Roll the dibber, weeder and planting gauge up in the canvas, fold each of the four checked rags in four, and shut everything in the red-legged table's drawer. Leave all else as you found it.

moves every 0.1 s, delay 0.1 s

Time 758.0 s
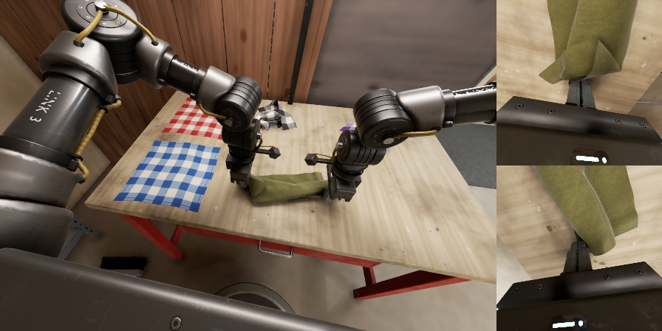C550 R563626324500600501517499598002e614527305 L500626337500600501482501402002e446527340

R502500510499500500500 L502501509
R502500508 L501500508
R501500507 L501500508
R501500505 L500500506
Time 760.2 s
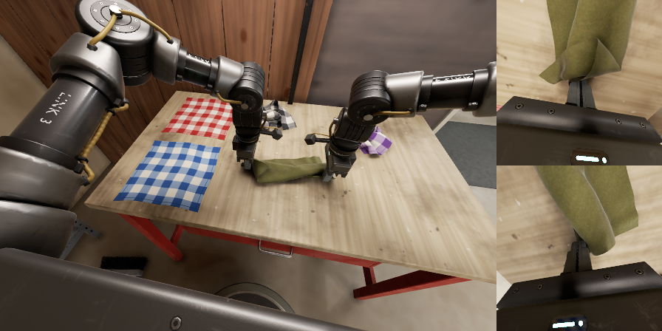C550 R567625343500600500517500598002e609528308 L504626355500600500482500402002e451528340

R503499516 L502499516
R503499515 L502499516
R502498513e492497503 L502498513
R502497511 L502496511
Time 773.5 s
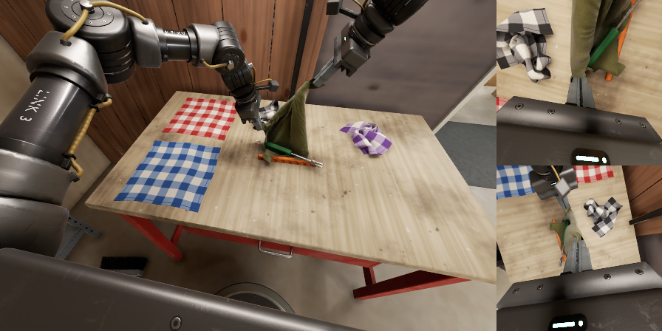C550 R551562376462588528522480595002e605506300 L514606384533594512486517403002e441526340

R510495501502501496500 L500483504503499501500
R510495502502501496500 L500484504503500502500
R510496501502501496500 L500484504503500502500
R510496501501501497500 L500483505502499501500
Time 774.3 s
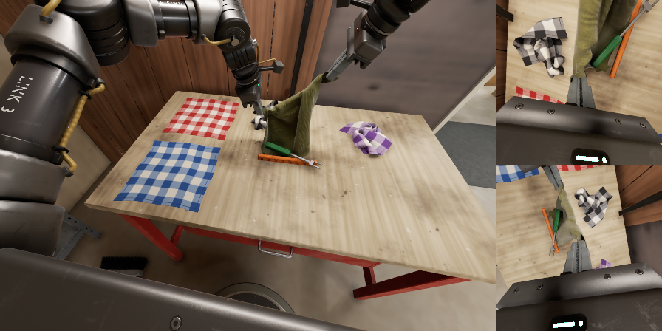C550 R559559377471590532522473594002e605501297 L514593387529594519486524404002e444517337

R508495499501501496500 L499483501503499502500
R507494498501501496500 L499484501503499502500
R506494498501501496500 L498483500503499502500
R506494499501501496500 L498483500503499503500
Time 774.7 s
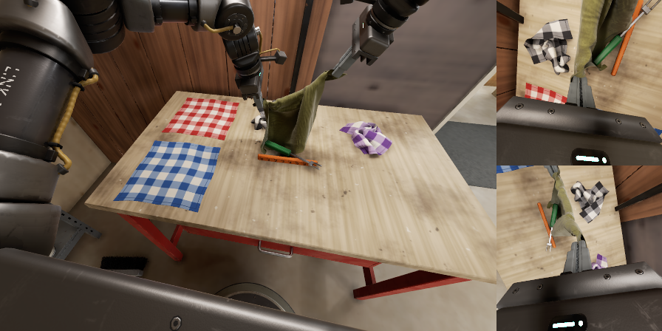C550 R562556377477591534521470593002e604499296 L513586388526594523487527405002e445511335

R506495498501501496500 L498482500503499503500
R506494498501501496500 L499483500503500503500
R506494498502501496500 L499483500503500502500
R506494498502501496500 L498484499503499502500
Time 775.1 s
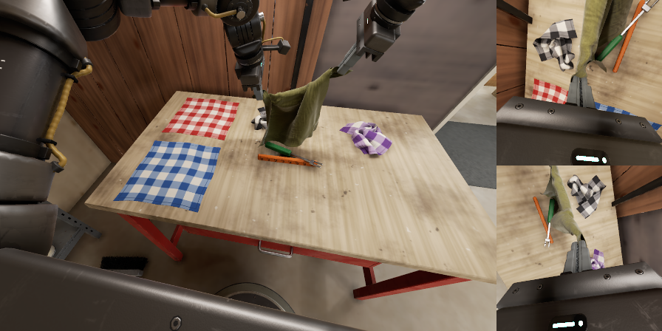C550 R564554376482592536521468592002e603496295 L513579388522594527486531406002e447507333

R506495498501501497500 L498483500503499503500
R506495498501501497500 L499483500503499503500
R507494498501501496500 L499483500503499503500
R507494498501501496500 L499483500503499502500
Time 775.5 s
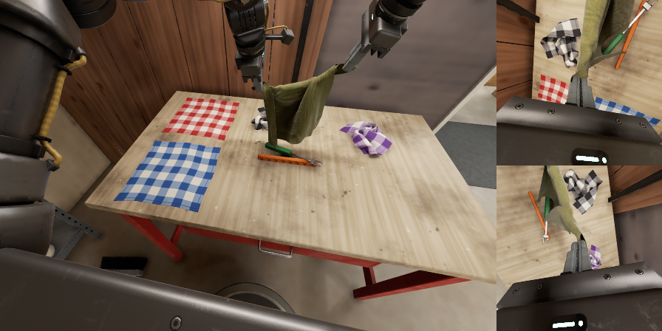C550 R567552376487592538520465592002e602494293 L512572388518593531486534407002e449502330

R505494499501501496500 L498483499503500502500
R505495498501501496500 L497483499503500502500
R504494498501501496500 L498483499503499503500
R504494497502500496500 L499483498e506487490
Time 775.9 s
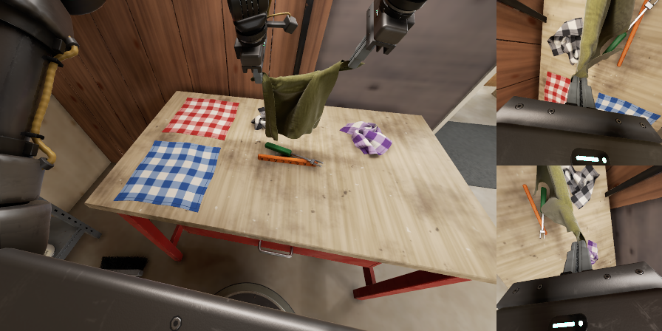C550 R569550375493592539519463591002e601492292 L511565388515592535486537408002e450498327

R503494497502500496500 L499484497502499502500
R502495497502501497500 L499484496503500502500
R500494497502501497500 L498484496503500502500
R500494497501501497500 L498483497503500501500
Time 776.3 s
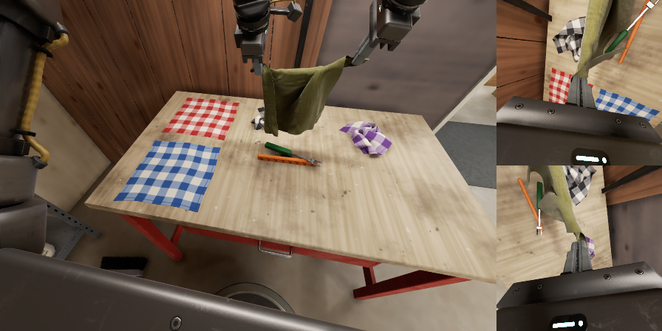C550 R570548374498591542518459590002e600490290 L511558386512591539485540410002e452493323

R501494497501501497500 L499483497503499501500
R501495497502501497500 L499484496
R502495497502500497500 L499483496502499501500
R502494496502500496500 L499483496503500502500
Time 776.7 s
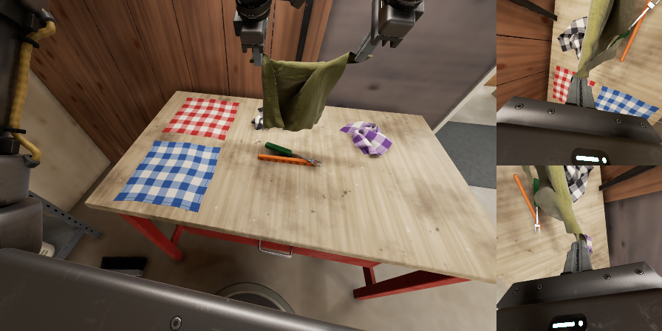C550 R570545373502590544517457589002e599488289 L510552385511590542486543411002e452489320

R501494496502501497500 L499484496503500502500
R500494497502501497500 L498484496502500501500
R501495498501501497500 L498485497502500501500
R501496498501501497500 L499487498502499501500
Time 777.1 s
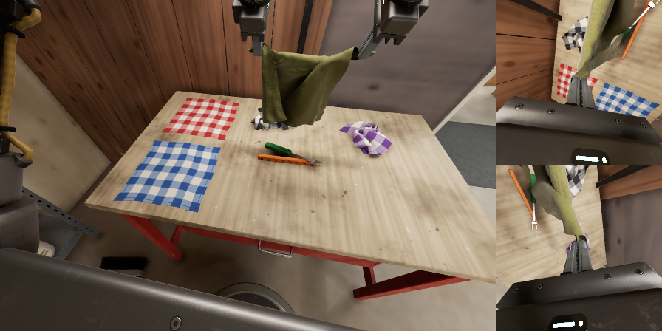C550 R571543372507589546516454587002e598486288 L510545383509589545484546412002e453486317

R501497498 L499491498
R501498499501500499500 L500495499501500500500
R500499499 L500497499
hold
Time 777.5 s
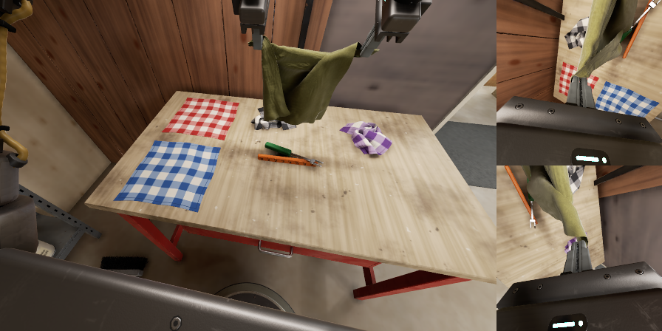C550 R571542371508588547516453587002e598485287 L510542383508588546484547413002e453485316

hold
R500500500
hold
hold
hold
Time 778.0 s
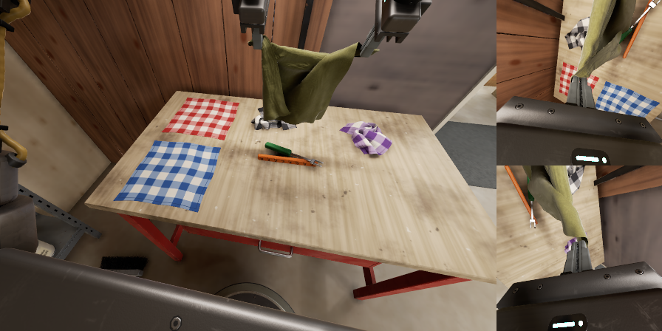C550 R571542371508588546516453587002e598485287 L510542383508588546485547413002e453485316

hold
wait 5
R499500496499500500500 L499500497
R499501492498500500500e500495495 L498501492499500501500
R497502484497500500500e501491490 L497502484497500501500
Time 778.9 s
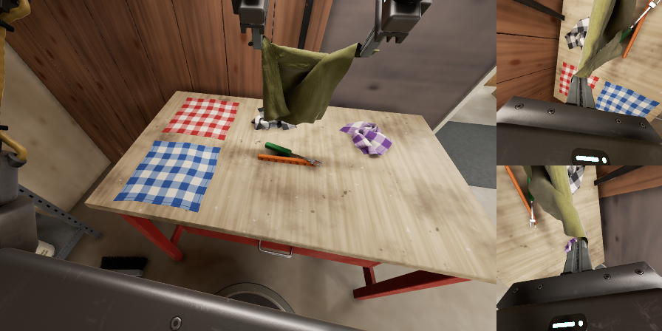C550 R571542370508589546516454587002e598485286 L509543382508588546485547413002e452484315

R496502477496500501500e502489487 L496502477495500501500e494490491
R495503471495500501500e505491486 L495503471494500501500e492487487
R494504467494500501500e507493487 L494504466494500501500e490489489
R493505465493500501500e506493487 L494505465493500501500e488493493
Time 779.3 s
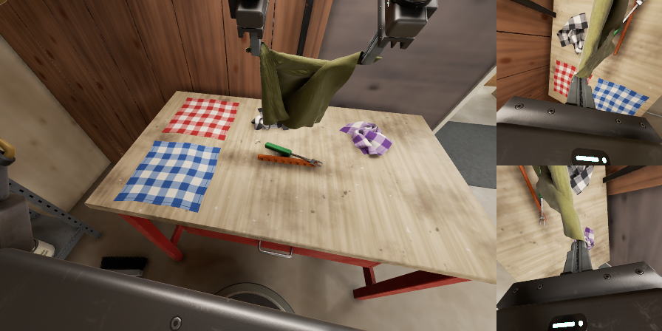C550 R569544361508591541516459590002e600481281 L508544372507591540484541410002e449480312

R494505466493500501500e504490484 L494505465493500501500e490491491
R494505465493500502500e504490484 L493506465493500501500e491489488
R494506465493500502500e506494487 L493506464493500501500e491491490
R494507465493500502500 L494507465493500501500e490495494
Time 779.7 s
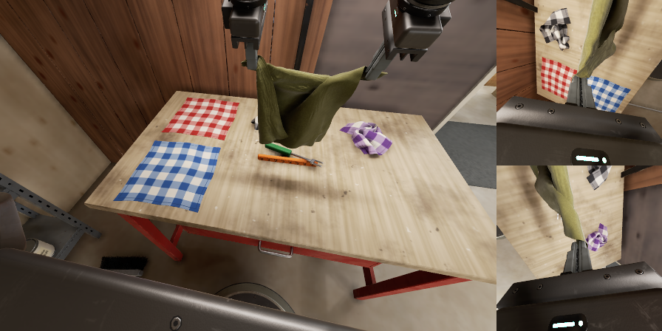C550 R566546346506595532517468593002e602477275 L505546358505595532483532407002e444476307

R494508466493500501500 L494508467493500502500
R494511467492500501500 L494511467493500502500
R494513468492500501500 L494513467493500501500
R494513468493500501500 L494514468493500501500
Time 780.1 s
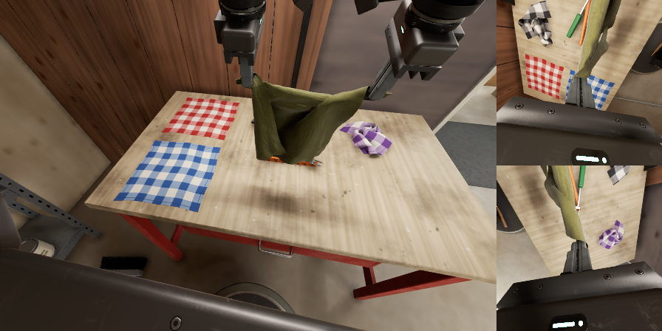C550 R564550332504597522517477596002e606478272 L503550344503597523483523404002e440476307

R493514467493500501500 L494514468492500501500
R494515468493500502500e509502496 L494514468493500501500
R494515468493500502500 L494515467493500501500
R494514468493500501500 L494515467493500501500
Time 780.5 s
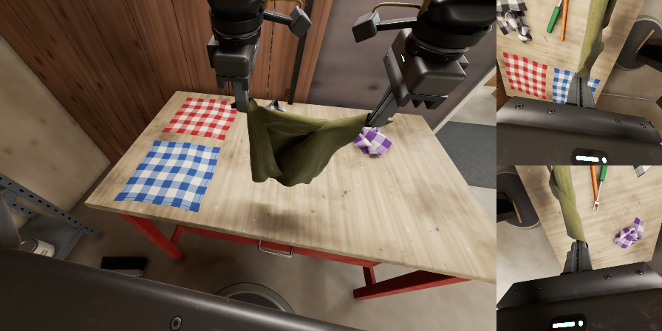C550 R562556319502599513518487597002e610478271 L500556331502599514483514402002e437478309

R494515468493500501500 L495515468493500501500e495504504
R494516470493500501500 L495515470493500501500
R495516472494500501500 L495516472494500502500
R496517478496500501500 L496517478495500501500e499511513
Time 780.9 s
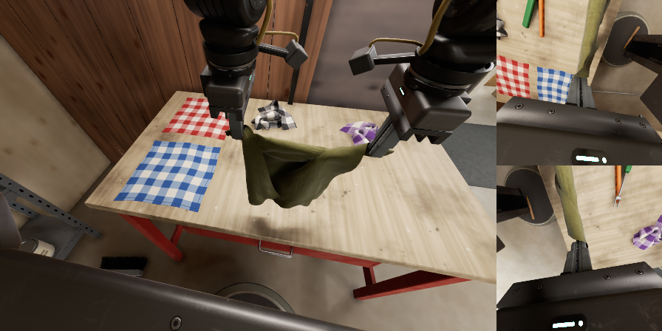C550 R559562306501600504518496598002e613481271 L498562318501600504483505402002e435480311

R498519484497500501500e508512510 L497519484496500501500e500513515
R499520493 L498520493
R500520500498500501500 L500521501499500500500
R501520507 L502520507
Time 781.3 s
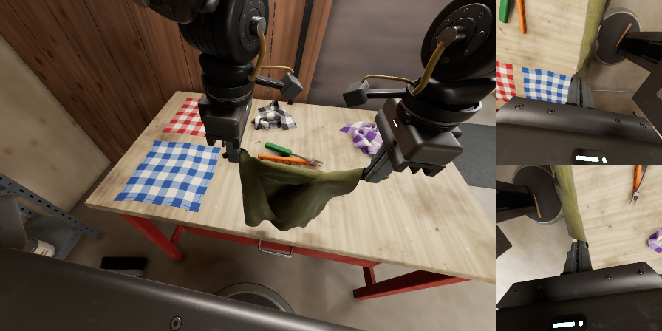C550 R558570301500600501518499598002e615486276 L497570312499600500483500402002e436485317

R502519511 L502519511
R502518514 L502518514
R502517515 L502517515
R503517516 L503517516
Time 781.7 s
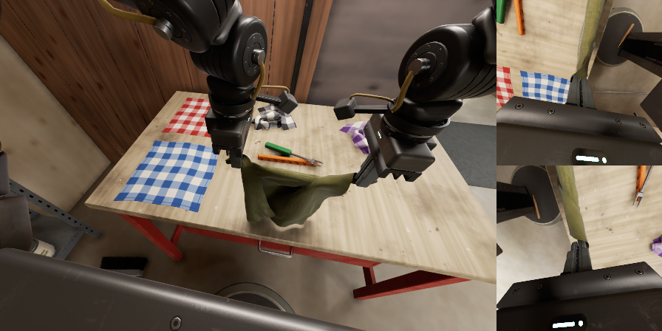C550 R559578305500600500518500598002e615491282 L498578317500600500483500401002e438490322

R503518515 L503518516
R503518516 L503518516
R503517516 L502517516
R503517516e496509511 L502517515
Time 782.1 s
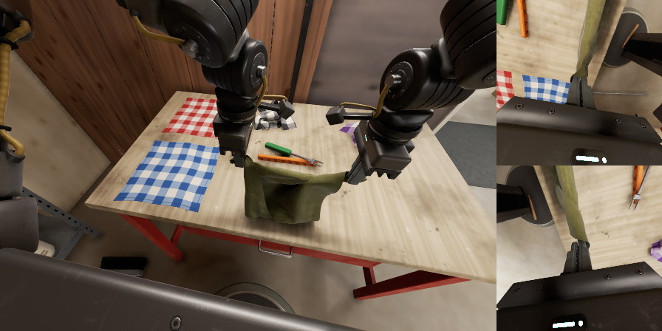C550 R560585312500600500518501598002e614496288 L499586323500600500483500402002e440496326

R503517515 L502517515
R503517515 L503518515
R503518516 L503517516e506510506
R503518516 L503517516
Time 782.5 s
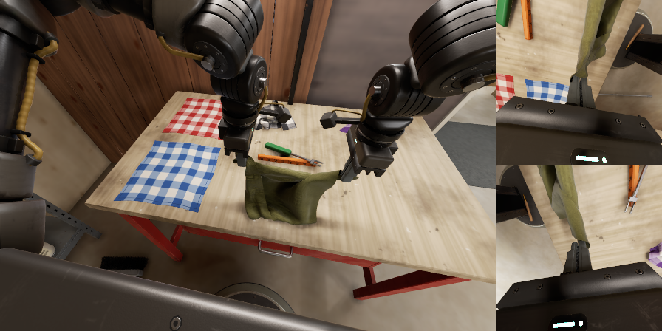C550 R561593318500600500518500598002e613501293 L500593330500600500483500401002e443501330

R503517515 L503517516
R502517515 L502518515
R503518515 L502518515
R503518516 L503518515
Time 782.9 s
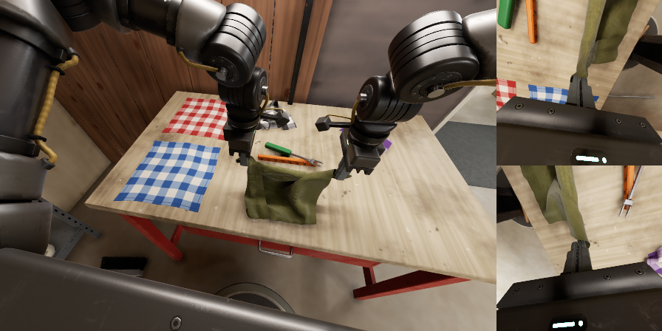C550 R563600325500600500518500598002e612507297 L501600337500600500483500402002e445507333

R503518515 L503518515
R503518515 L503518515
R503518515 L503517515
R502518515 L502518515
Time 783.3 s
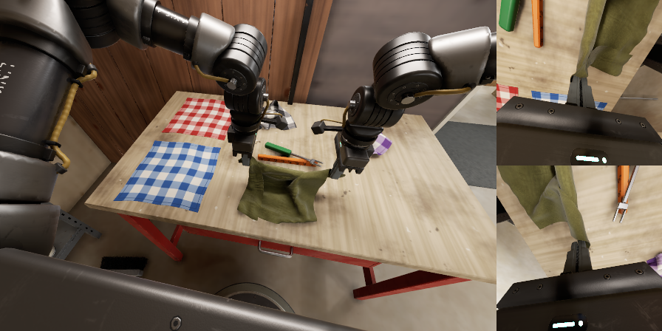C550 R564608331500600500518500598002e611513301 L502608343500600500483500402002e447513335

R502518515 L502518516
R503518515 L502518516
R503518515e493511508 L503518515
R503517515 L503518514
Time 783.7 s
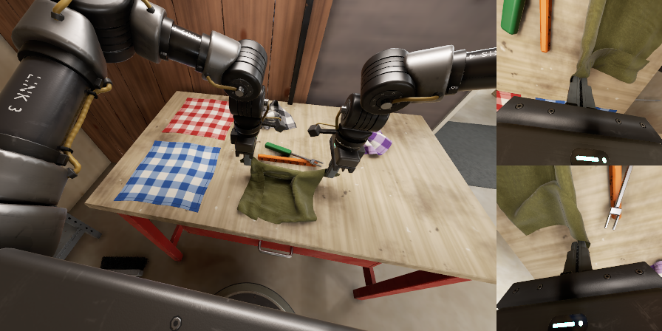C550 R565615337500600500518500598002e609518305 L503615349500600500483500401002e450519338

R503517514 L502517514e508511503
R502515513 L502515513e508509502
R502513511 L503513511
R501509508 L502510508
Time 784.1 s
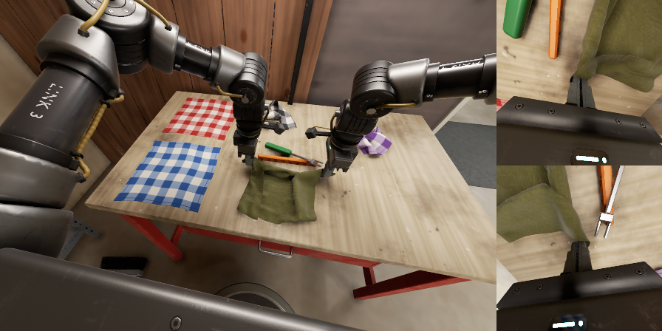C550 R566622343500600500518500598002e606523307 L504622355500600500483500401002e453523339

R501506505 L501506505
L500502502
hold
hold
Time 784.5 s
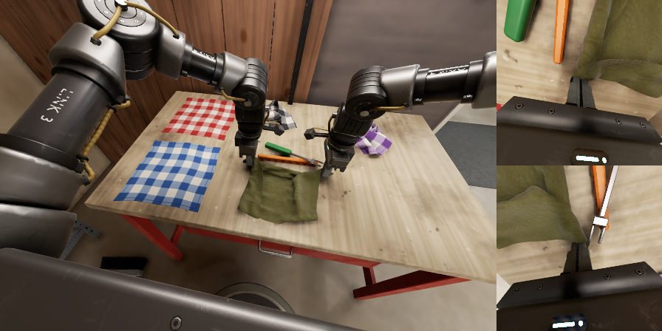C550 R566624345500600500518500598002e606524308 L505624357500600500483500402002e453525339

R500500500
R500500500500500500528
hold
hold
hold
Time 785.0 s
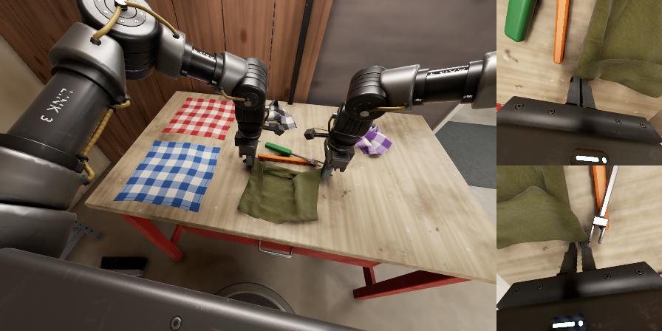C550 R566624345500600500518500598024e606524308 L505624357500600500483500402002e453525339

hold
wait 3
R500497500 L499500500500500499500
R500494501500500500506 L498500499499500498500
R499488502 L497500498499500495500
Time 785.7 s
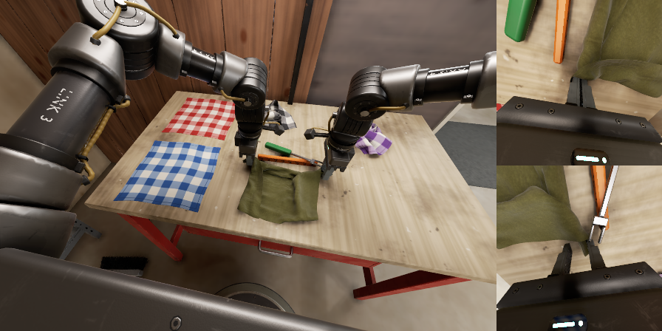C550 R566624345500600500518500598030e606524308 L505624357501600500483500401002e452525339

R498484502500500500512 L496500498499500493500
R494482504 L494500498498500491500
R488484508500501500508 L494500497498500490500
R480488513 L494500497498500490500
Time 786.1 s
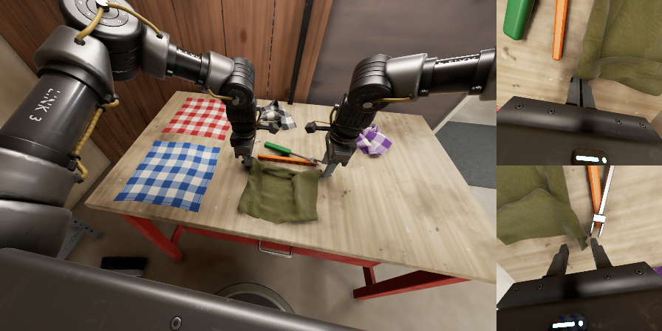C550 R565617347500600500518500598048e604520308 L503624356511599498483500402002e441527341

R472493517500502499508 L494500497498500490500
R466496520500503499500 L494500497498500490500
R463498522500503500508e459504513 L494500497498500489500
R463499522500503500500e458504511 L494500497498500490500
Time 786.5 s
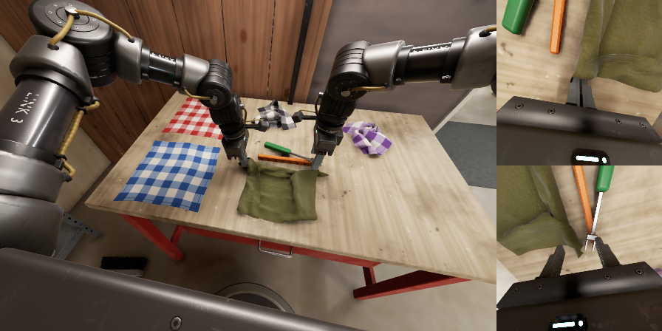C550 R553615354500600500521500598064e589521312 L501624355525597496483500401002e428530341

R464500521501503500508e458507510 L495500497498500490500
R467500519e461507507 L496499497498500491500
R472500517500502500500 L496499497499500493500
R479499512 L497499498499500495500
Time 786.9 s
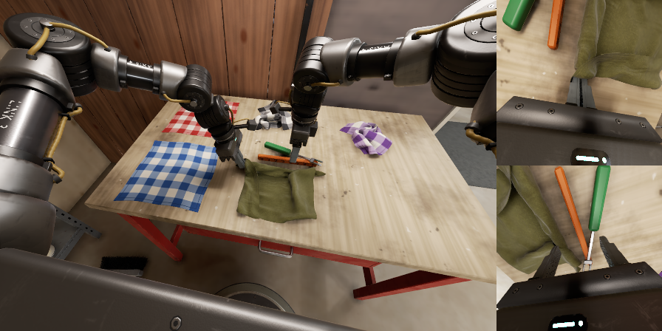C550 R539614362500600500525500597074e573523316 L499624354538592493483500401002e418534339

R487499507 L498500499499500497500
R495499503
hold
L500500500500500500500
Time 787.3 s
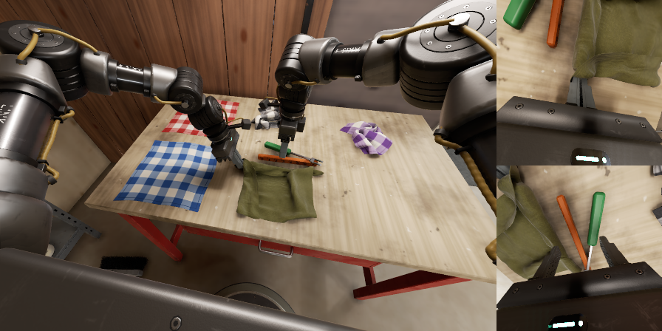C550 R534614365500600500526500597074e568524316 L498624353541591493483500401002e416535339

R500500500 L500500500
hold
R500501501
R501502501
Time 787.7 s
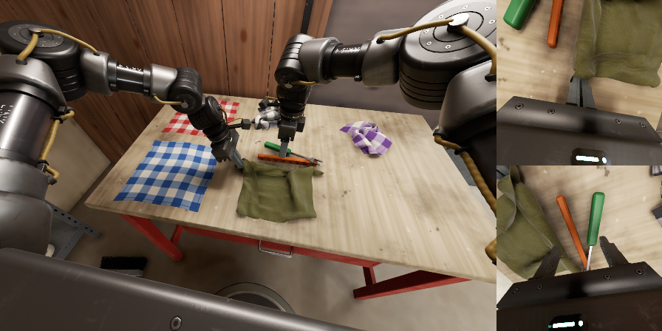C550 R534614365500600500526500597074e568524316 L498624353541591493483500401002e415535339

R502505502500498500500
R503508504500496500500
R503511505500496500500
R503513505500495500500
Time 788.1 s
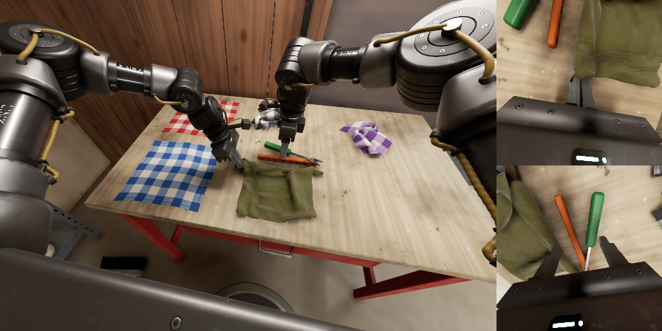C550 R535616367500600500522500597074e567527317 L498624353541591493483500401002e415535339

R503514505501495500500
R502513504501497500500
R502513502500498500500
R500513501
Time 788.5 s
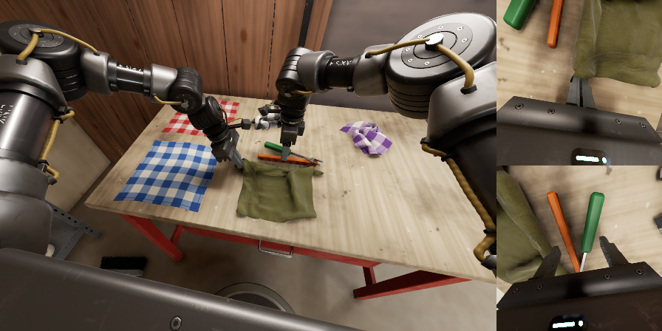C550 R536622368500600500517500599074e567531318 L498624353541591493483500401002e415535339

R500512501
R500511500
R500508499
R501505500
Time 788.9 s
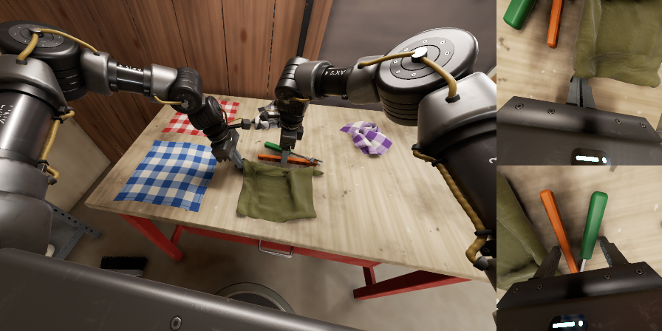C550 R536627368500600500516500599074e566534318 L498624353541591493483500401002e415535339

R501503500
R500501500
hold
hold
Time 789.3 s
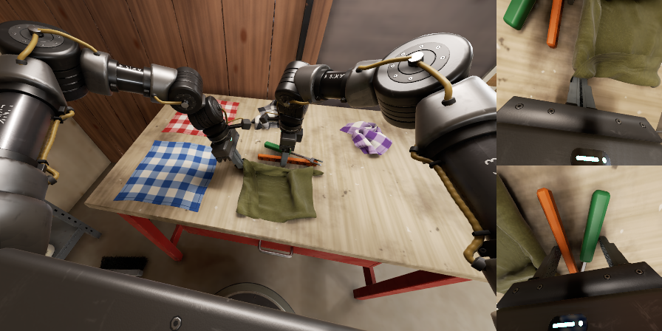C550 R536628369500600500516500599074e566534318 L498624353541591493483500401002e415535339

hold
R500500500500500500494
hold
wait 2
R500500499500500500494
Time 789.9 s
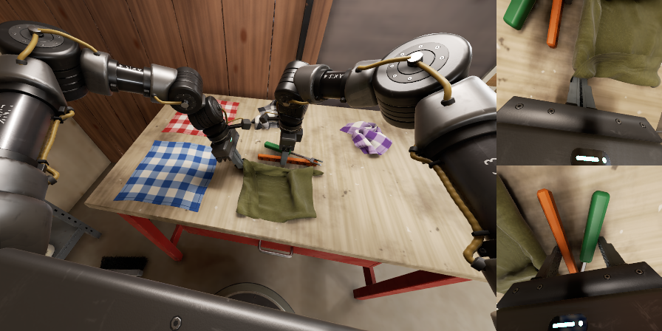C550 R536628369500600500516500599068e566534318 L498624353541591493483500401002e415535339

hold
hold
hold
R500500499500500500494
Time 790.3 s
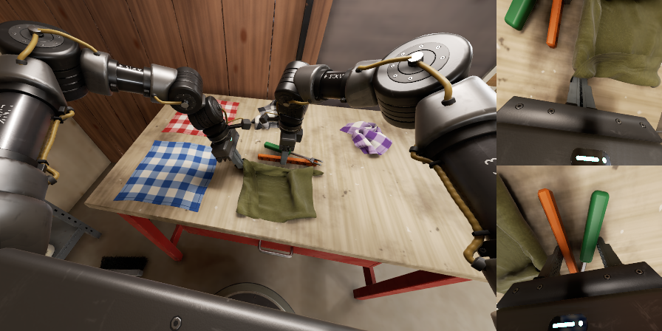C550 R536628368500600500516500599062e566534318 L498624353541591493483500401002e415535339

R500499498
R500499497500500500494
R500500496
R499500496500500500494
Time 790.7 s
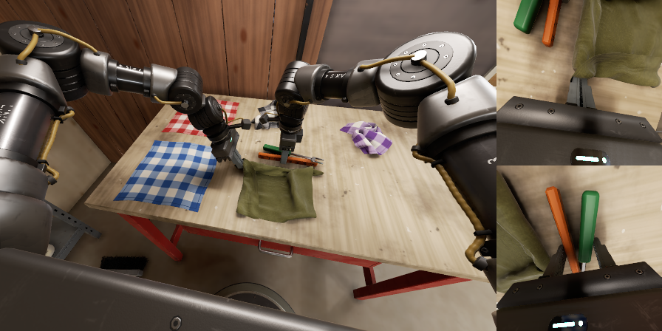C550 R536628367500600500516500599050e567534318 L498624353541591493483500401002e415535339

R499500496
R499500497500500500494
R500500496
R500500496500500500494
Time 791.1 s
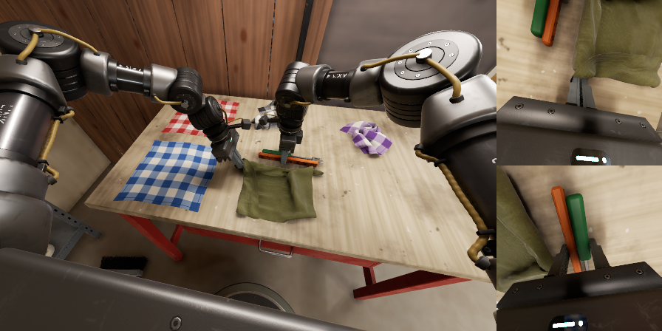C550 R535628366500600500516500599038e568534318 L498624353541591493483500401002e415535339

hold
R499499499
R499499499500500501493
hold
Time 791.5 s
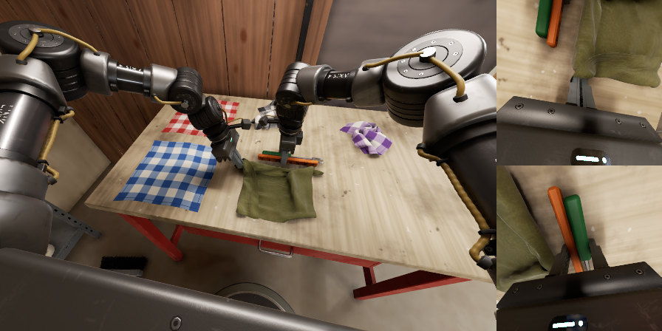C550 R535628365500600500516500599035e569533318 L498624353541591493483500401002e415535339

hold
hold
hold
R500500500
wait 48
R501498500
R502496501
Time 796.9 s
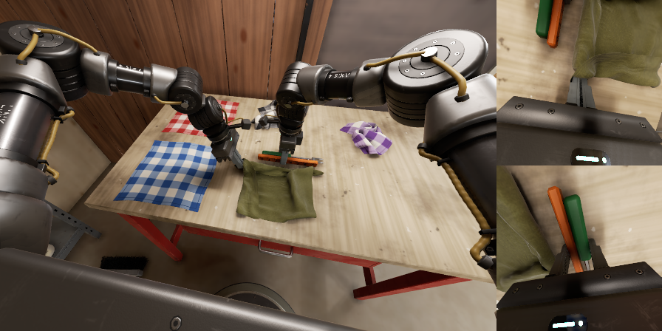C550 R535628365500600500516500599035e569533318 L498624353541591493483500401002e415535339

R504492501
R506489501
R510488500
R514489499
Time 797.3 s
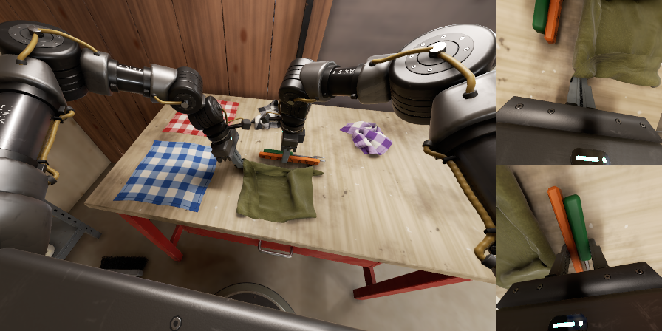C550 R537625366500600500516500599035e572531318 L498624353541591493483500401002e415535339

R522491498
R528494496e523489496
R533497494
R535498493
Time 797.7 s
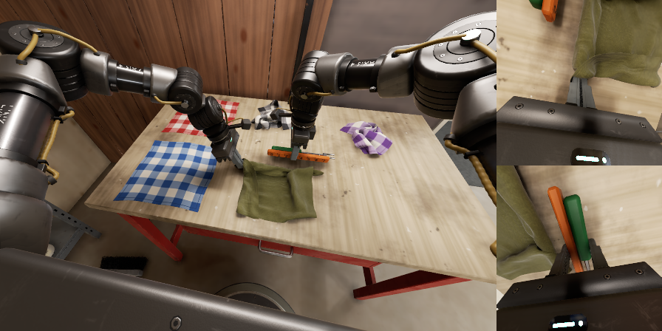C550 R547622364500600500516500599035e581527316 L498624353541591493483500401002e415535339

R537499492
R537499492
R537500492500501499500
R537500492e531502491
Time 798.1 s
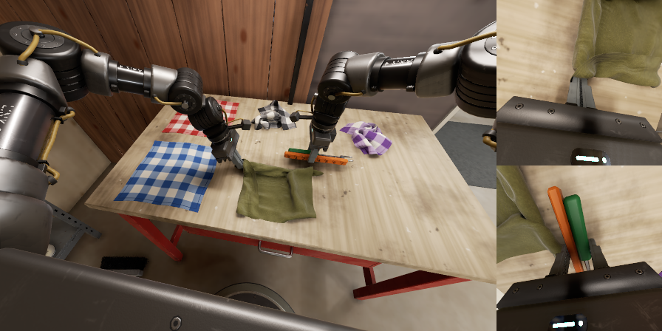C550 R562622361500600500516500599035e594526313 L498625353541591493483500401002e415535339

R537499492
R537499492
R536499493
R536500492
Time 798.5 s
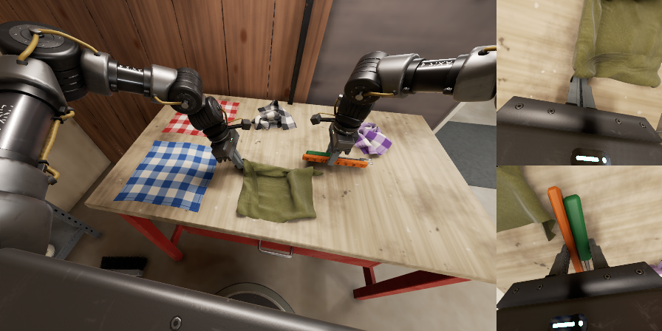C550 R577622358500600500517500599035e606526308 L498624353541591493483500401002e415535339

R536499492e529506487
R537499492e528507487
R535500490e525502486
R531500487500501500500
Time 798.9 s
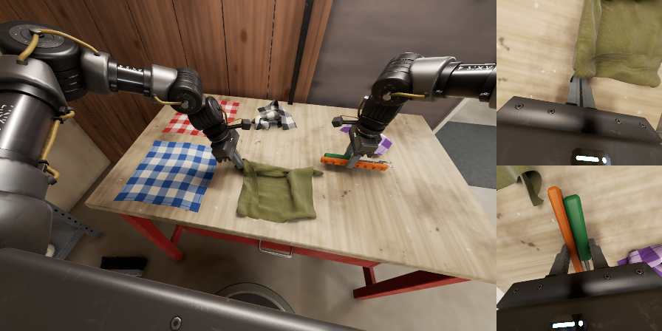C550 R592622355500600500517500599035e617527303 L498624353541591493483500401002e415535339

R525500481
R521500475
R517500470
R514500467
